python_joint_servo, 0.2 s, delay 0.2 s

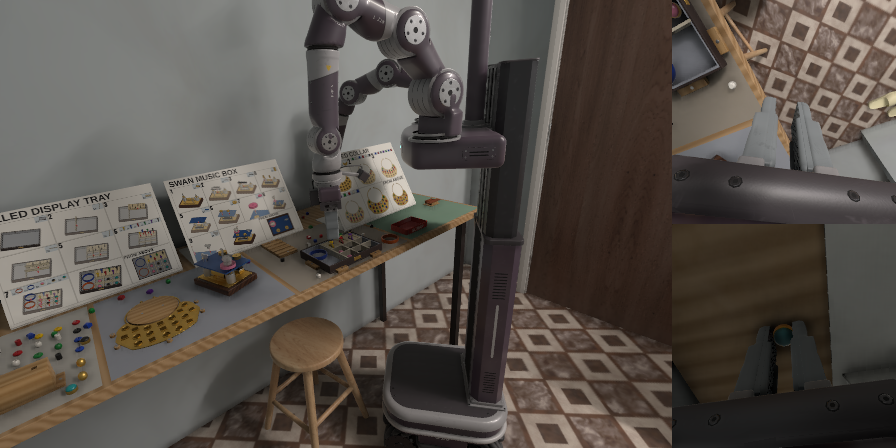R joints 16 65 32 64 -1 19 -68, 464 -306 19, 0 -1 -100, -79 62 -1, 16. L joints 35 35 21 120 1 5 -18, 304 360 174, -1 -1 -100, -31 95 0, 17. Torso joints 902. Base. Camera 97 1113 497, 24 -90 -36, -97 -22 -7
right.servo_j([0.282, 1.132, 0.566, 1.110, -0.010, 0.327, -1.178])
right.gripper.move(0.016)
left.servo_j([0.614, 0.616, 0.359, 2.086, 0.015, 0.089, -0.319])
left.gripper.move(0.017)
torso.move(0.902)
base.move(0.000, 0.000, 0.000)

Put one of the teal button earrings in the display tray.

right.servo_j([0.282, 1.055, 0.579, 1.166, -0.012, 0.335, -1.168])
right.gripper.move(0.008)
left.servo_j([0.616, 0.615, 0.359, 2.087, 0.015, 0.089, -0.321])
